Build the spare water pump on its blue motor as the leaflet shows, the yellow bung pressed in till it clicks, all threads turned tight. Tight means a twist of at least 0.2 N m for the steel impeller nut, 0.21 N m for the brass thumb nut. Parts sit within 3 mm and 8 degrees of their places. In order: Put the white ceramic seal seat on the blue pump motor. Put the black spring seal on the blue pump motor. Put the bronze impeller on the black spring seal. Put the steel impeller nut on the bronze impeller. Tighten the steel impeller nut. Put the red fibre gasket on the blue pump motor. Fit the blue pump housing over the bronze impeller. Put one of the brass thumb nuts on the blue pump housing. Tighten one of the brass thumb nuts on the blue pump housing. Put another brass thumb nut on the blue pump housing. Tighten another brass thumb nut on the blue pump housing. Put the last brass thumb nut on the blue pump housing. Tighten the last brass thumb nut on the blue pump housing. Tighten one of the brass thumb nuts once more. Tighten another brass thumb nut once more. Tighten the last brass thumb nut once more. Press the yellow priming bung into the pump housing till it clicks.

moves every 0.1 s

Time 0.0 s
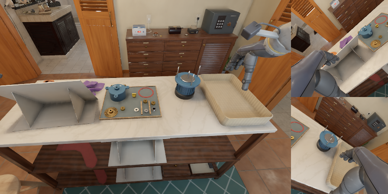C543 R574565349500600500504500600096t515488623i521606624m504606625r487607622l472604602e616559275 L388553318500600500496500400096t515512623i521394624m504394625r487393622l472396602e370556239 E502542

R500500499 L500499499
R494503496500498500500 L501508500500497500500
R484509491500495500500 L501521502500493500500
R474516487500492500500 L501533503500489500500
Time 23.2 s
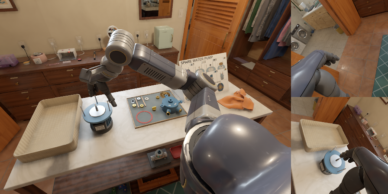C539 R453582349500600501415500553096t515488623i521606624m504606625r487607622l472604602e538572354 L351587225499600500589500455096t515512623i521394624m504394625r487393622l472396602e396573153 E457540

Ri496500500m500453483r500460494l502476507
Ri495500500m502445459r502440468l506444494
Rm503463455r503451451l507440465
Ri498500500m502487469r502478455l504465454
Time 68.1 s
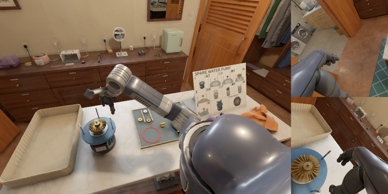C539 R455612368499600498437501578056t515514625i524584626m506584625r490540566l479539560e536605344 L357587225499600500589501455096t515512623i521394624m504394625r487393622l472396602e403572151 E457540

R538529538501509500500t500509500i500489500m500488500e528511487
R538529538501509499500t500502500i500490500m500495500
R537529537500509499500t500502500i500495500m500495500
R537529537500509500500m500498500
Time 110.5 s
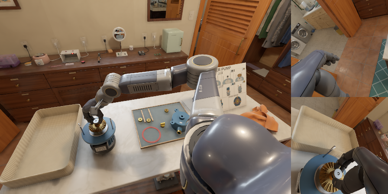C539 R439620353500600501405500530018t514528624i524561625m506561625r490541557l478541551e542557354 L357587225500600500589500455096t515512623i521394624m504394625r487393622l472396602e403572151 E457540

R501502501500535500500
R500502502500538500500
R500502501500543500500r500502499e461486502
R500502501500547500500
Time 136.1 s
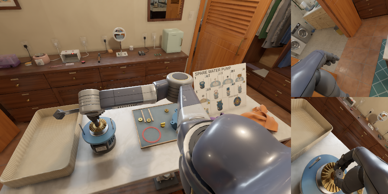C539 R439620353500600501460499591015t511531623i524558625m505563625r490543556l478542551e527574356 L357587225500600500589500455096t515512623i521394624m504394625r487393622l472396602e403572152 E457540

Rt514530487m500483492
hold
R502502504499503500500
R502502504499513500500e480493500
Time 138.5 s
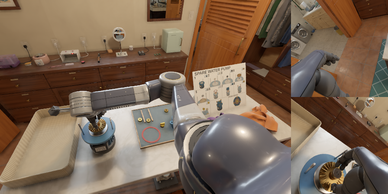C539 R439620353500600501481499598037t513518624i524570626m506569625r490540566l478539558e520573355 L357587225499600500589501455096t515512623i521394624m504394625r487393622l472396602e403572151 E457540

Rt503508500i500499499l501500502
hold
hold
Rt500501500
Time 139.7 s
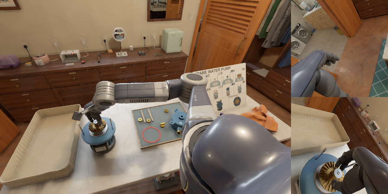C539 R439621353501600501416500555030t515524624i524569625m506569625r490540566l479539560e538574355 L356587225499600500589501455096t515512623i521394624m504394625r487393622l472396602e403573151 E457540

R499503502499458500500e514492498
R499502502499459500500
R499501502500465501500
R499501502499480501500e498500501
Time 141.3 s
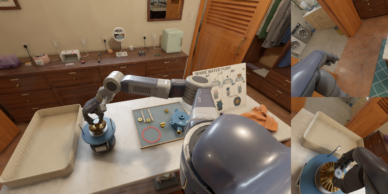C539 R439621353500600500400500501016t516530624i524561625m506562625r490540563l479539557e543576354 L357587225499600500589501455096t515512623i521394624m504394625r487393622l472396602e403573151 E457540

R499501503500505500500t503531487i497485494m499484493r500500497l501500497
R499501503500520500500r500500497e498495501
R499501503500533500500r500500497l500500498
R499501503500539500500r500501497l500500498
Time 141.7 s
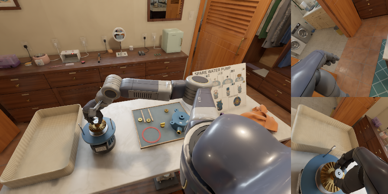C539 R439621353500600500406500535015t510531624i523560625m505562625r490540560l479539554e543576354 L356587225499600500589501455096t515512623i521394624m504394625r487393622l472396602e403573152 E457540

R499501504500538500500
R500501505501524501500t512530487m500483492r500501498l500501498
hold
Rt517531488i498489496r500501499
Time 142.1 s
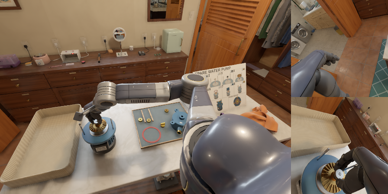C539 R439621353499600501419499559014t505531623i524558624m507563625r490541557l479540552e540574355 L357587225500600500589501455096t515512623i521394624m504394625r487393622l472396602e403573152 E457540

Rt518531487r499501499l500501499
R501501506499504499500
R500501505499518499500t519531486m498482491r500501499l500501499
R500501505500528499500
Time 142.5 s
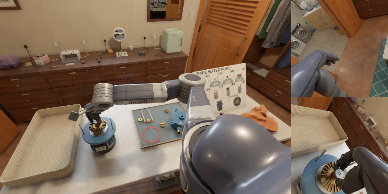C539 R439621353500600501430499572014t507532623i525559625m505562625r490542556l478541551e537574355 L357587225499600500589501455096t515512623i521394624m504394625r487393622l472396602e403572152 E457540

R501501505500520500500
R498501501500507500500t517531486i496483493m501489495r499501500
Ri495481492m501494498
hold
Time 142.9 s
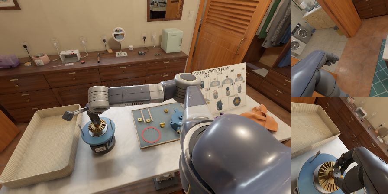C539 R439621354500600501439499579012t511532623i525562626m505556623r490543556l478542551e533574355 L356587225499600500589501455096t515512623i521394624m504394625r487393622l472396602e402573151 E457540

R497501500499503500500t517531487i495480492m500493497
R497502500499515500500e476492502
R497502500499524500500
R496501500499517500500t519531485i494480491
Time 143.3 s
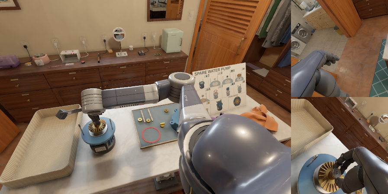C539 R439621354500600501458499591011t509532623i527561625m506556623r489543556l478542551e528574355 L356587225499600500589501455096t515512623i521394624m504394625r487393622l472396602e402573151 E457540

hold
hold
Rt520531486i494480491m500496498
R499502502500500500500i494479491m500500499
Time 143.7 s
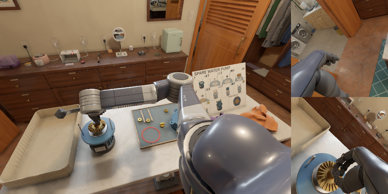C539 R440621354500600501461499592008t512533623i523561625m506551621r489543556l478542551e526574355 L356587225499600500589501455096t515512623i521394624m504394625r487393622l472396602e402573151 E457540

hold
Rt517529486i498480492m500497498
hold
hold
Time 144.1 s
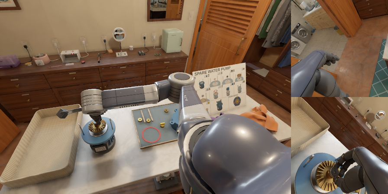C539 R441621355500600502461498592007t514533623i525561625m506548619r489543556l478542551e527574356 L356587225499600500589501455096t515512623i521394624m504394625r487393622l472396602e402573151 E457540

hold
Ri495479491
Rt513523490i496483493
Rt506509497i499493498
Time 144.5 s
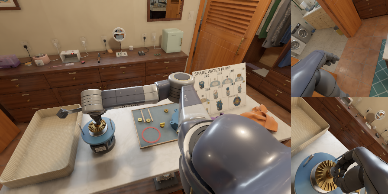C539 R441621355500600502461498592007t515533623i522562625m506548619r489543556l478542551e527574356 L356587225499600500589501455096t515512623i521394624m504394625r487393622l472396602e402573152 E457540

Rt500499500i502501500m500501500
Rt500498500i502502500m500502500
Rt501498500i501504500m500504501
Rt503498500i501504500m500505501
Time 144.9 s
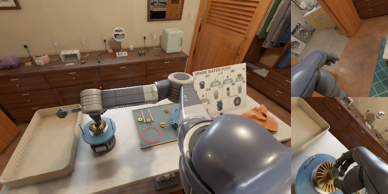C539 R440621355500600502461498592014t511529623i525565625m506550619r489543556l478542551e527574356 L356587225500600500589500455096t515512623i521394624m504394625r487393622l472396602e403573151 E457540

Rt505492500i500508500m501518504r500499504l500499501
Rt505492500m501522505l501498505
Rt504493501i499504500m501518505r501497504l500499504
Rt500499501m500506502r500499505l500499503
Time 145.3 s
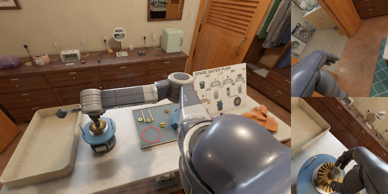C539 R440621355500600502461498592038t516520624i524571625m507573625r490540561l478540555e528574356 L357587225500600500589500455096t515512623i521394624m504394625r487393622l472396602e403573151 E457540

R500502501m500500501r500499505l500500502
R498496500t499503500r500501503
R495488499499499500500r500500502l501500502
R495479500
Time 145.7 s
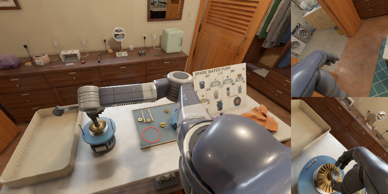C539 R439616354500600501460499592034t515522624i524571625m507572625r490541565l478540557e526573356 L357587225499600500589501455096t515512623i521394624m504394625r487393622l472396602e403573151 E457540

R498473501l500500502
R500475501l500500502e489477501
R500481502e489479501
R500490502e489488500
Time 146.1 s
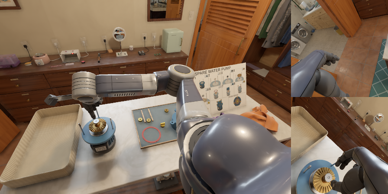C539 R439606354500600501460499592034t515523624i524571625m507572625r490540566l478539559e525567356 L357587225499600500589501455096t515512623i521394624m504394625r487393622l472396602e403573152 E457540

hold
R499502502
hold
hold
Rt499497501i499504501m499497498
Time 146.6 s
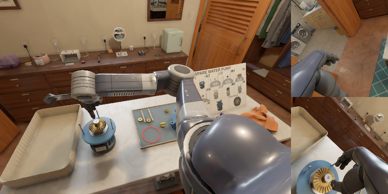C539 R439605353500600501460499592034t515522624i524572625m507571625r490540566l478539559e525567356 L357587225499600500589501455096t515512623i521394624m504394625r487393622l472396602e403573151 E457540

Rt499487502i497515502m498484488
Rt500475501i496526501m499476472
Rt501471498i495527497m501478458
Rt501479496i494517496m501491467
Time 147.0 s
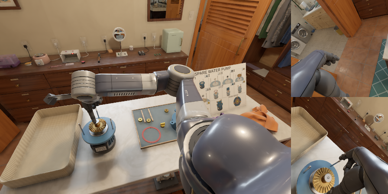C539 R439605354500600501460499592063t515494625i519600626m506544587r490540566l478539559e525567356 L357587225499600500589501455096t515512623i521394624m504394625r487393622l472396602e403573151 E457540

Rm501498485
Rm500499494
R500502502m500499495
hold
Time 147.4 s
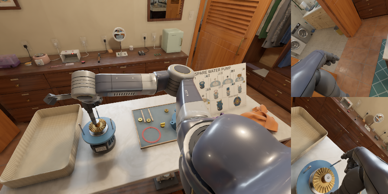C539 R439605354500600501460499592072t516488623i515604624m506544575r490540566l478539559e525567356 L357587225499600500589501455096t515512623i521394624m504394625r487393622l472396602e403573151 E457540

R501502502499498500500t500511501i500495501
R507502502499488500500t500516501i500488501
R513502501500477500500t500516496i500488501
R518502501500470500500t500514489i500492498e536502497
